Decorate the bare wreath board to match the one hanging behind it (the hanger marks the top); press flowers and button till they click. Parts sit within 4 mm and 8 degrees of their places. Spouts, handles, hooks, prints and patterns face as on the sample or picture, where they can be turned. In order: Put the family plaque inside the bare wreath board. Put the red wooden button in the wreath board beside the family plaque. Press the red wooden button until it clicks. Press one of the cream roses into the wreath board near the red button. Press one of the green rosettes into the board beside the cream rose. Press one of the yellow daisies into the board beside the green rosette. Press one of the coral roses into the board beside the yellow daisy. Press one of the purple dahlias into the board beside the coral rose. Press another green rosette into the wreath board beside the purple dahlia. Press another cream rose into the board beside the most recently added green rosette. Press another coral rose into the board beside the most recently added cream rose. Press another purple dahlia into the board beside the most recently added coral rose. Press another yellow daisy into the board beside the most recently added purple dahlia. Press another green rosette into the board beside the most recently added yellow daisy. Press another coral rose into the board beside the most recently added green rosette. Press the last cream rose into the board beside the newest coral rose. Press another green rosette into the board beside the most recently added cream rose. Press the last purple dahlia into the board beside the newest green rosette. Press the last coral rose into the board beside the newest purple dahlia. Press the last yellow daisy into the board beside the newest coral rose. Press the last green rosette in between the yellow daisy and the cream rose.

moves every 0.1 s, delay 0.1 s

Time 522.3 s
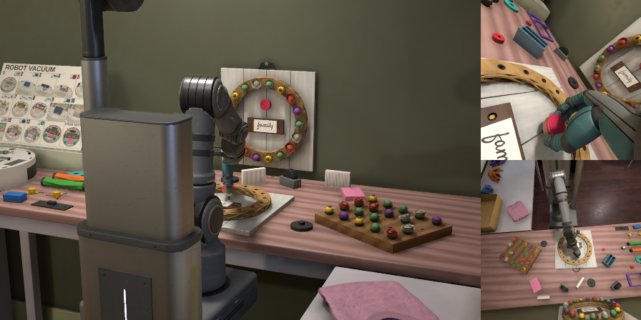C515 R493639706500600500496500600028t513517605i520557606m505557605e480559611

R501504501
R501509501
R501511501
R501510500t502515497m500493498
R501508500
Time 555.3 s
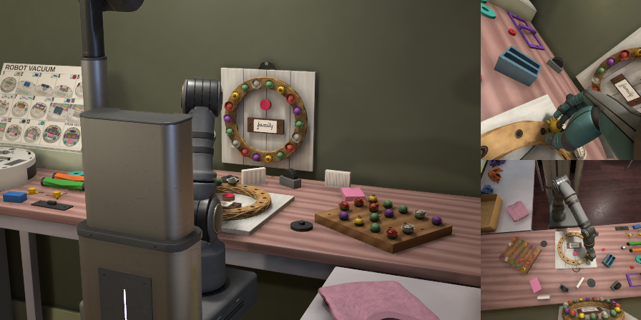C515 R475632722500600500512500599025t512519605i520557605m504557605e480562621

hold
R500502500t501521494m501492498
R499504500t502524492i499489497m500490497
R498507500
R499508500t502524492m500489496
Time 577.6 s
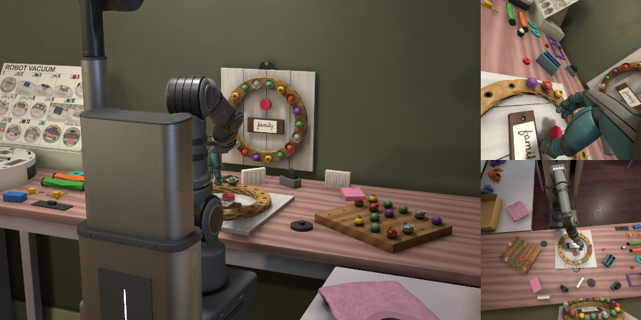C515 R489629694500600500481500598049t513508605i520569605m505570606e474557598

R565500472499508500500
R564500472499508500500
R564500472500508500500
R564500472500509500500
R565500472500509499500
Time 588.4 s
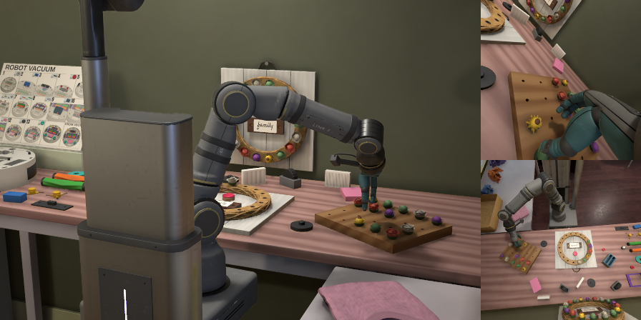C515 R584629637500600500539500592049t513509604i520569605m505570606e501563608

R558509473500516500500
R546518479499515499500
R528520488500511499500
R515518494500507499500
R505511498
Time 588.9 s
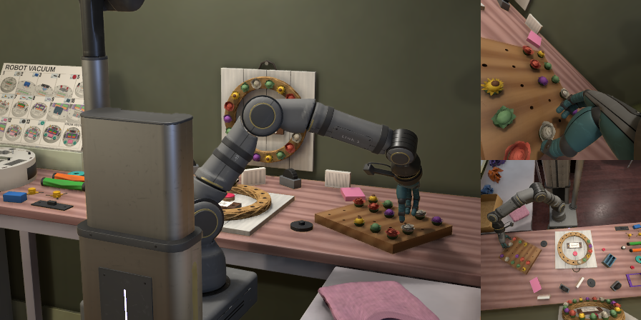C515 R601635629499600500555500584049t513509604i520569605m505570606e514570610

hold
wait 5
R500500501
hold
hold
R499508501t500506500i500495500m501495499
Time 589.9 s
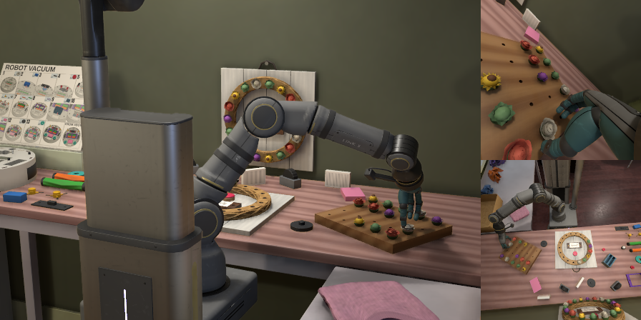C515 R601636629500600500555500583049t513509604i520569605m505570606e514570610

R500515500
R500517500i500495500m500495500
R500513500t500504500i500495500m500496500
Rt500504500m500496500
R500503500i500496500m500495500
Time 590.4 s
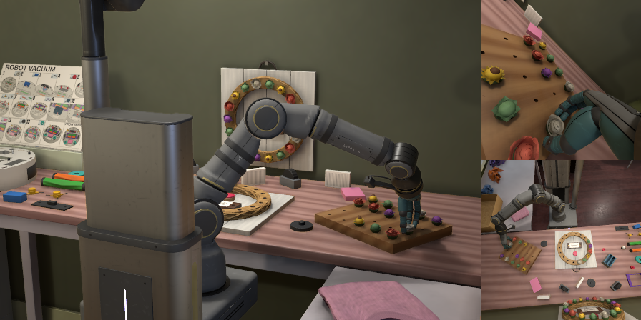C515 R601641629500600500555500583034t513516604i520562605m505563605e515571610

Rt500504500i500496500m500495500
R500498501t500504500i500496500m500495500
R500490501t500499500i500496500m500498500
R499480501500501500500t500502500i500499500
R496465502500502500500t500509498i500498499m500497498
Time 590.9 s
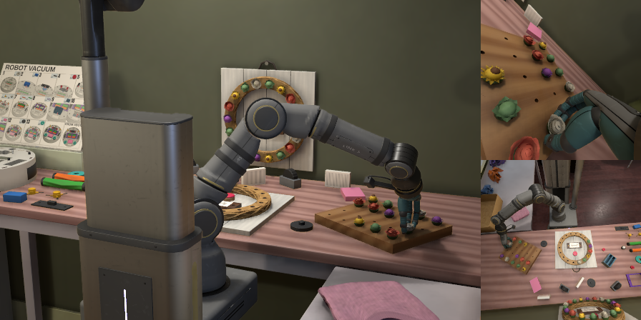C515 R601639629500600500556500583029t513516605i520558605m505559605e514571610

R489455504499503500500t501516497i499496499m500494498
R471459512500503500500t501517496i499494499m500493498
R453472519500503500500i499492498m499492498
R438486525500503500500i499491498m499491497
R432495527500503501500
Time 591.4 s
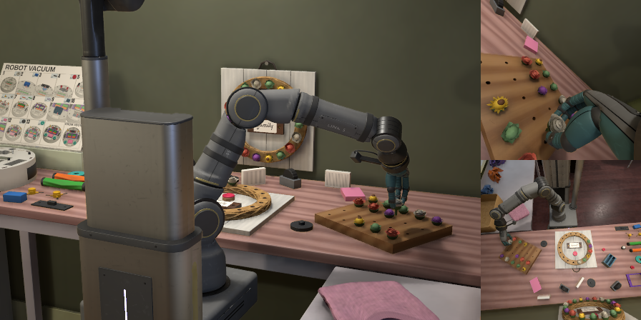C515 R589626634500600500559500581024t513521604i520557605m505557605e500562607

R430498528500503501500t501514496
R430500528500503501500
R430500528500503500500
R430500528500503500500
R430500528500503500500
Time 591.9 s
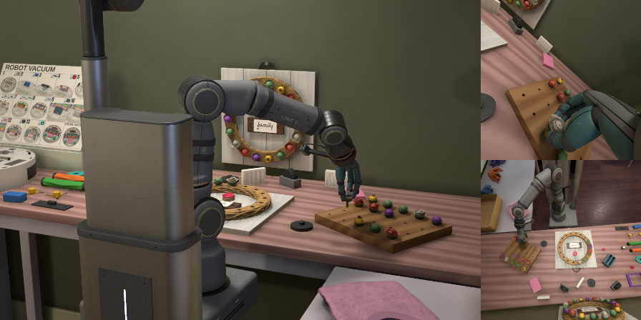C515 R561625645501600500563500578022t513522604i519556605m505556604e477558595

R430500528500503501500
R430500528500503501500
R430500528500503501500
R430500528500503501500
R430500528500503501500
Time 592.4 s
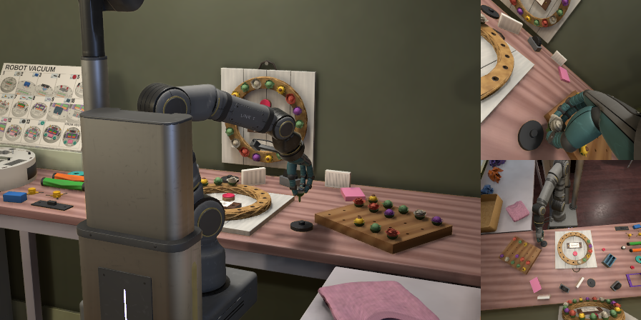C515 R533625657501600500566499575022t513522604i519556605m505556604e459561585

R430500528500503501500e463516491
R431500528500504501500e470515490
R430501528e481512489
R430500528500503501500e491508488
R430500528500503501500e499503491
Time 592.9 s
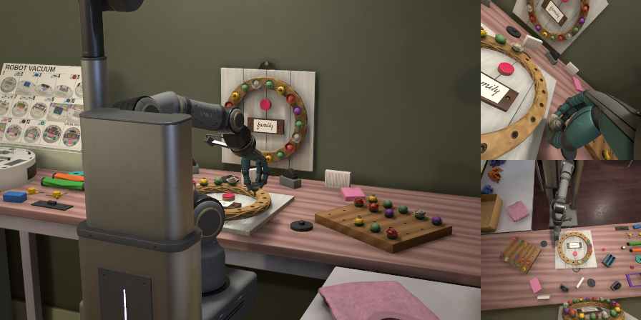C515 R504626668501600500569500572022t513522604i519556605m505556604e448567581

R430500529500504501500e504499497
R430500529e507496504
R430500529501503501500e509492511
R430499528501503501500e507492518
R432501527501504501500e506491524
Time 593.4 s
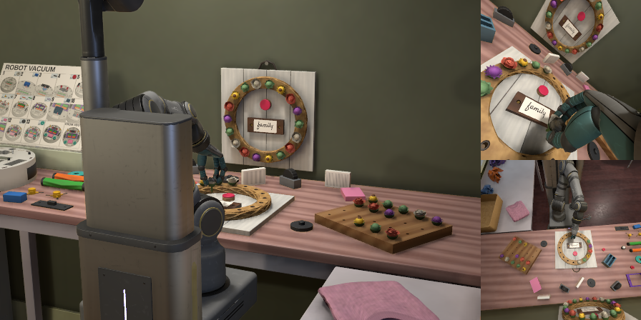C515 R476626679501600499572499569021t513522604i519556605m505556604e450565583

R441508524
R453516519500503502500
R470519512
R484517507500502501500
R494511503
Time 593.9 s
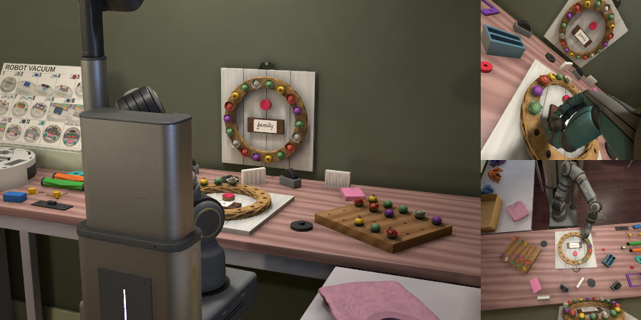C515 R458631686500600499575500566022t513522604i519556605m505556604e450564592

hold
Rt500514496m500494498
hold
hold
hold
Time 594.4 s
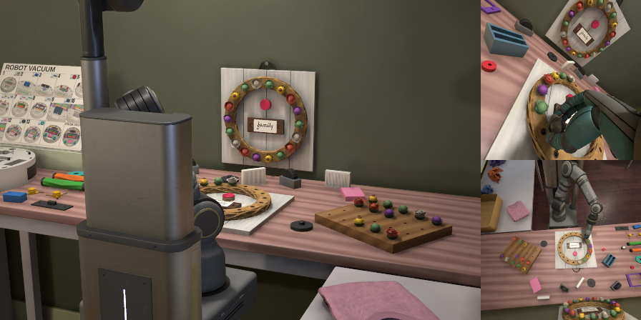C515 R458632686500600500576500565025t512520604i520557605m505558605e449564592

R502500500
hold
R502500500
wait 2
R502505500t503521494i499490497m500490497
R503510500t503523494i499489497m500489497e505498504
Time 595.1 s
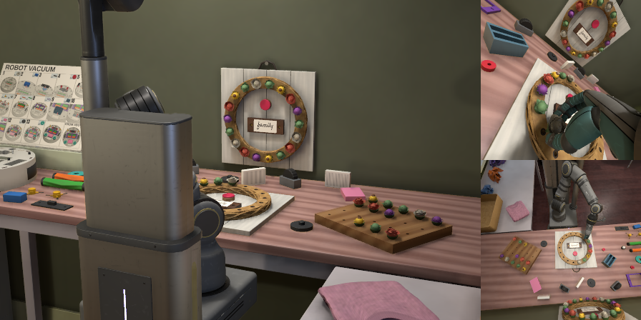C515 R458632686500600500576500565026t512519604i520557605m505558605e449564592

R503516500t503523493
R502519500m500489496
R501518500
R501516500
R502510500
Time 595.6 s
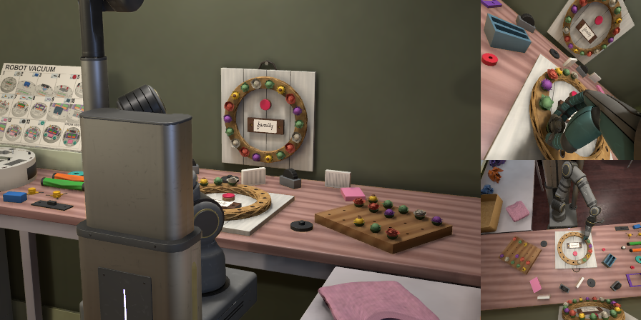C515 R458638686500600500576500565025t512520604i520557605m505558605e450563595

hold
R502507500
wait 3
R502503500t501512498i499495499m500495499
R502498500t500501500i500500501m500499500
R502490500t500499500i500501500m500501500
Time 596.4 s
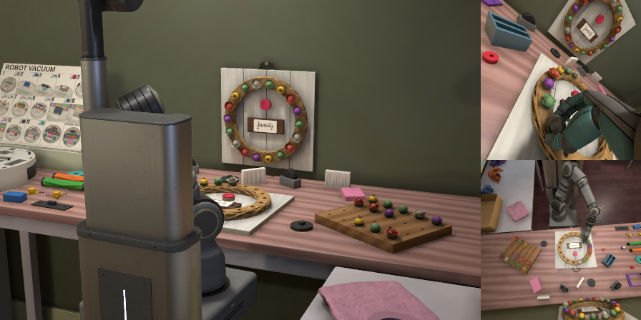C515 R458639686500600500576500565027t512518604i520557605m505557605e450563595

R501480500t500499500i500502500m500502500
R501469500t500499500i500502500m500502500
R501462500t500498500i500503500m500503500
R501459500t500493500i500509500m500509500
R501460500t500493500i500510500m500510500
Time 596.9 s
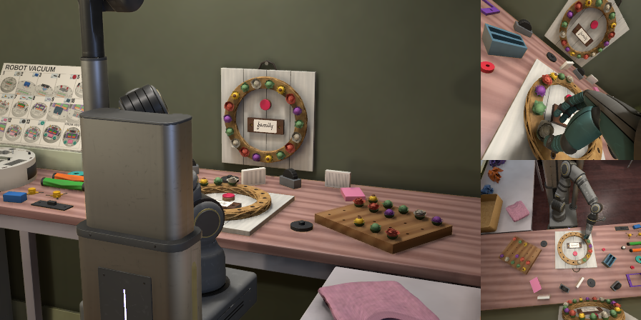C515 R458628686500600500576500565036t512514605i521562605m505562605e452563592

R501467500
R501476500
Ri499502500
R501494500
hold
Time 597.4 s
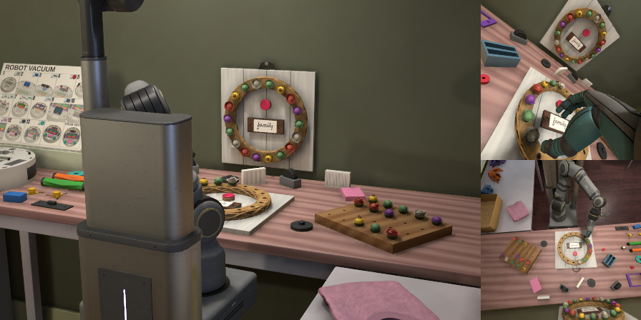C515 R458618686500600500576500565048t512509604i520570605m505570605e453563590

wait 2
R502499501500499501500
R505497503499498502500
R510493507498497505500
R518487512497495508500e514493511
R529481518496492511500e520492516
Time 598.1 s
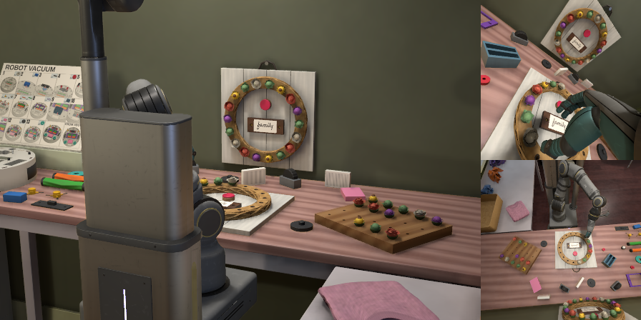C515 R460617687497600498574503567049t512509604i520570605m505570605e455561592

R543476523496489513500e527491520
R558473527497486515500e535491525
R576472528500484515500
R594475526503483514500
R611482521506482511500
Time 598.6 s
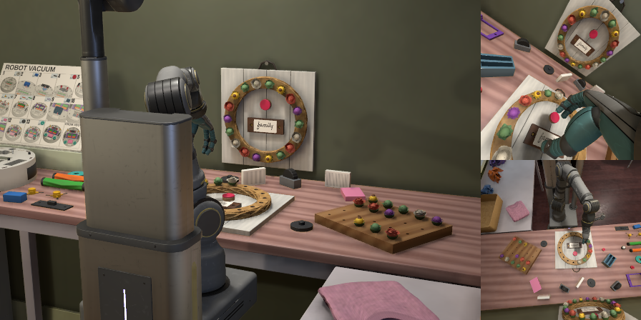C515 R479607697479598492560519578049t512509604i520570605m505570605e469558601

R625490513508483507500
R635500502510485501500
R639509491510486496500e555511523
R637518479509488491500e552514520
R629524470507489487500e548517518
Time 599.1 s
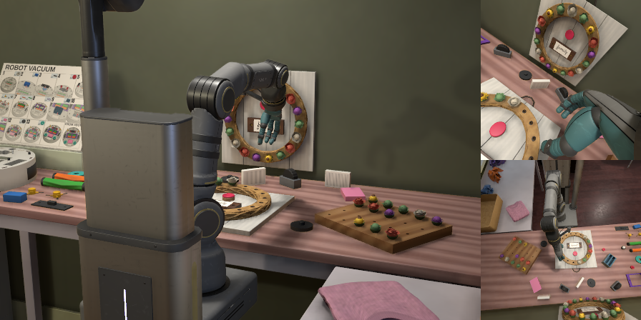C515 R529605700474597498540513591049t512509604i520570605m505570605e492561612

R617528464505491484500e542518514
R600528461503492484500e537518510
R582525463501493485500e530516507
R562520468499495487500e523513505
R543514477499496490500e515509503
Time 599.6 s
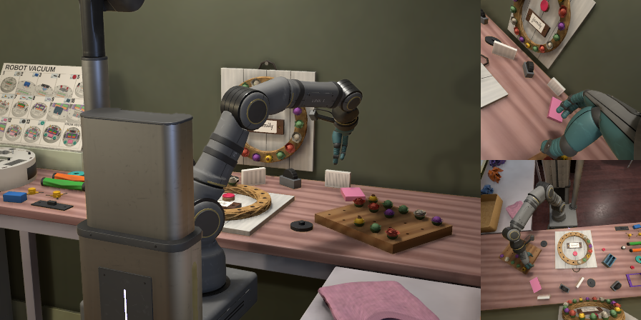C515 R573615686493600501530501595049t512509604i520570605m505570605e507568616

R524508487
hold
hold
hold
R500500500
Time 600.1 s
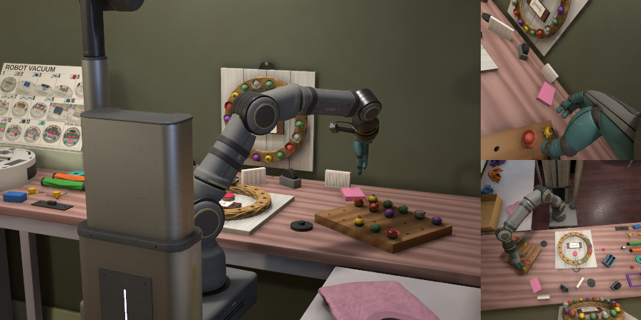C515 R581618681500600500527500596049t512509604i520570605m505570605e509569616

hold
hold
hold
R499500500
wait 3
R500501500
R500509500
R500519500
R500527500499500500500
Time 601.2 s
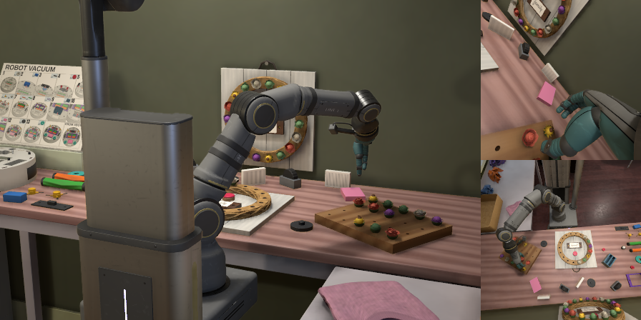C515 R581621681500600500527500596049t512509604i520570605m505570605e509569616

R500531500
R500533499499500499500
R500533499
R500528499
R500521500
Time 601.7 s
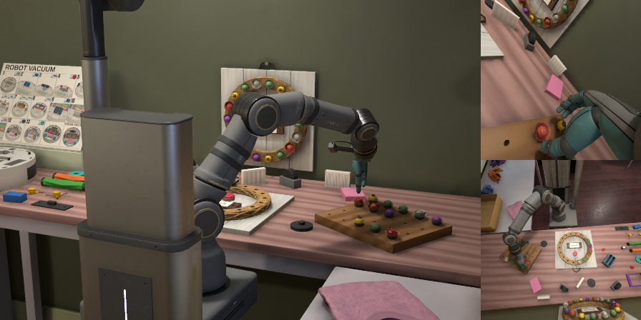C515 R581633680500600499527500596049t512509604i520570605m505570605e510570617

R500512500
hold
hold
hold
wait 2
Re496501508
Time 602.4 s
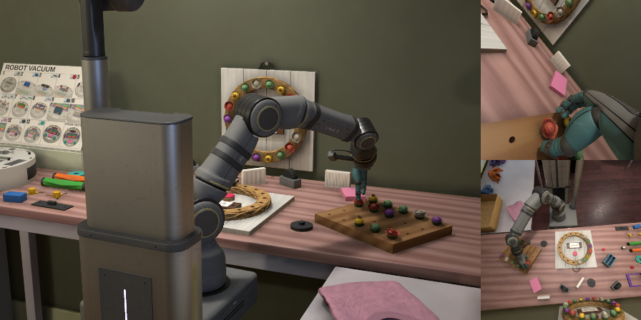C515 R581636680501600499527500596049t512509604i520570605m505570605e511570617

Re493501514
R500500501e490501518
Re490502519
Re491503519
R500502500t500504500i500496500m500496500e492504518
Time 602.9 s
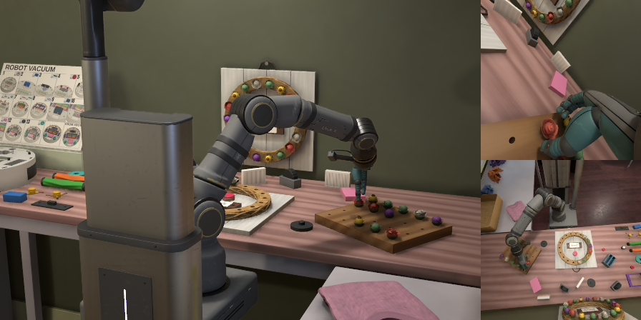C515 R581636681500600499527500596049t512509604i520570605m505570605e508571623

R501509501t500506500i500495500m500495500e496504513
R501514501e500504508
R501515500t500504500i500495500m500496500e502503504
R500511500t500504500i500495500m500496500
R500506500t500504500i500495500m500496500
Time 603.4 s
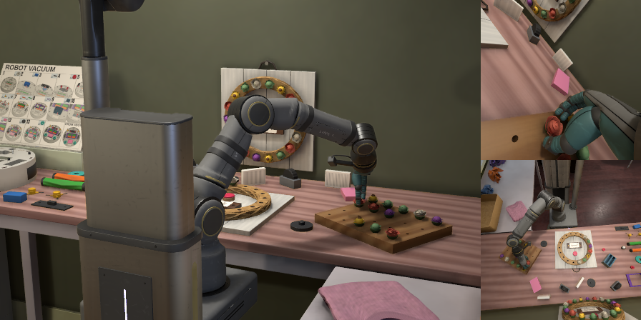C515 R581641681500600499527500596035t513515605i520563605m505563605e507572627

Rt500504500i500495500m500496500
Rt500504500i500495500m500496500
R500497500t500501500i500499500m500496500
R500489500501501501500t500499500m500496501
R499478500t500505499i500497499m500499500
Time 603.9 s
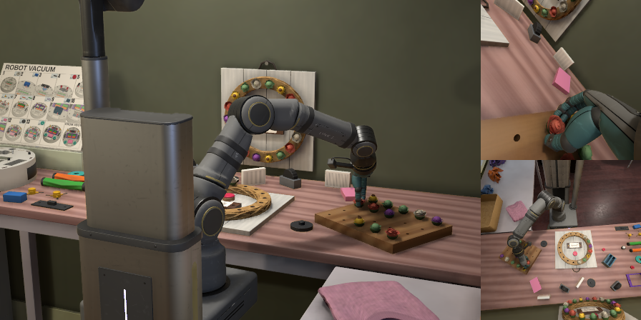C515 R581641681500600500527500596029t512517605i520559606m505558605e507572626

R495462500500502500500t501513497i500494498m500497498
R485455499500502500500t501514497i500494499m500497498
R465461499500503500500i499494499m500496498
R446475498500503500500i499493499m500495499
R432488497500503500500
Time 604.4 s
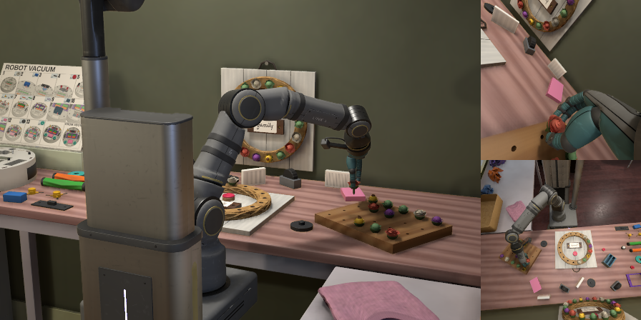C515 R572627681500600500531500595025t512521604i520558605m505558605e498565621

R426495497500503500500t502512497i499492498m500494498
R424499497500503501500t502514497i499492498m500494498
R424500497499503501500
R424500497499503501500t502515496i499491498m499493498
R424500497499503500500
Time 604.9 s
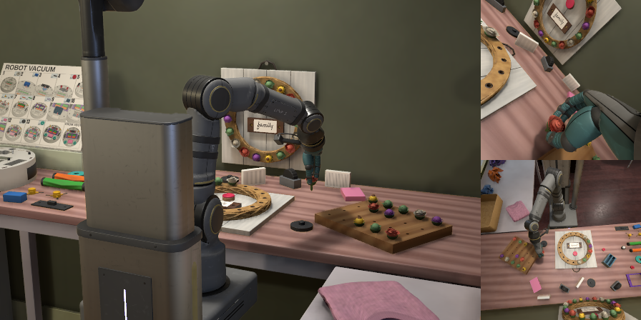C515 R542625679500600500535500594022t513522604i520556605m505556605e482558602

R425500497500503500500
R425500497500503500500
R425500497500503501500
R425500497500504501500
R425500497
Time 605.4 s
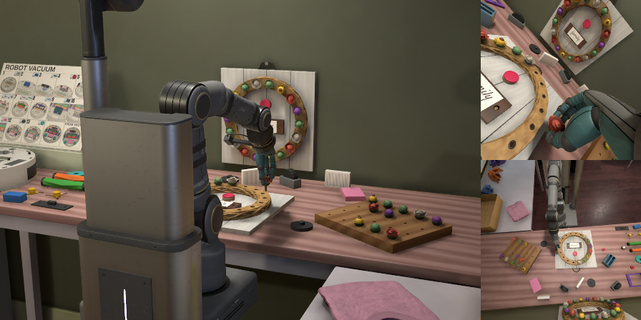C515 R512625678501600500539500592021t513522604i520556605m505556605e471559585

R425500497500504501500
R425500497
R425500497500504501500
R425500497e489507487
R428503497499504501500e496504492
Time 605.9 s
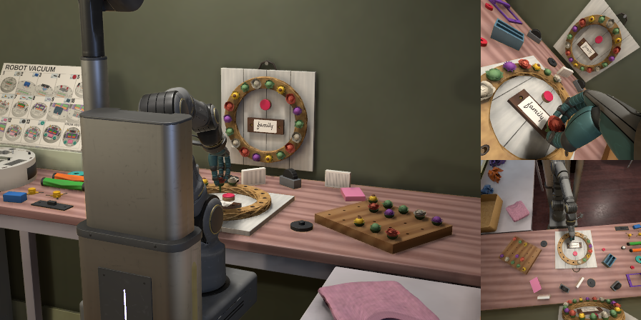C515 R481626677501600500543499590021t513522604i520556605m505556605e462563576

R439510498499503501500e499501499
R453517499500503501500e498499504
R472519500500502501500
R486516500
R496510500
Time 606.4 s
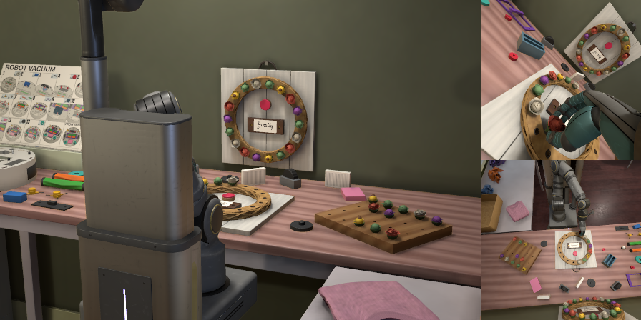C515 R463631676501600500547500588021t513522604i520556605m505556605e461563577

hold
hold
hold
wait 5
R500502502t502517495i499490497m500493497
R499504503t502520494i498488496m500491496
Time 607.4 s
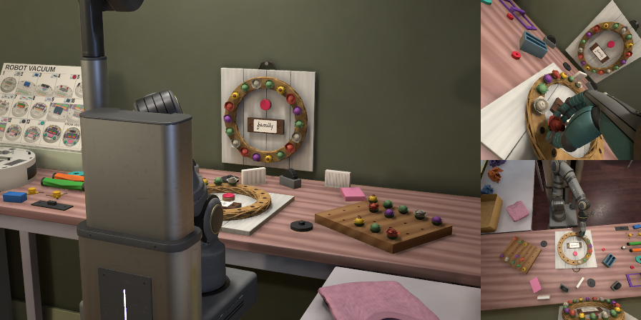C515 R463632676500600500547500588021t513522604i520556605m505556605e461563577

R499506503
R500507502t502521493i498487496
R501511501m500491497
R501515500
R501517500
